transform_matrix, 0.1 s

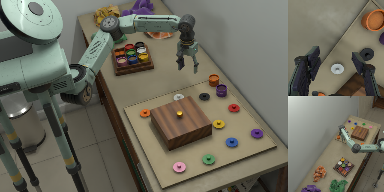R 778 44 127, -1 0 -100, 59 -81 -1, 68. Base. Camera 214 -1371 1290, 17 74 -65, 94 -32 -12
matrix: 0.807 0.591 -0.012 0.778 0.591 -0.807 0.002 0.044 -0.008 -0.009 -1.000 0.127; gripper: 0.068
base: 0.000 0.000 0.000

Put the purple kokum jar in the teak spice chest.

matrix: 0.808 0.590 -0.002 0.813 0.590 -0.808 0.002 0.004 -0.001 -0.002 -1.000 0.126
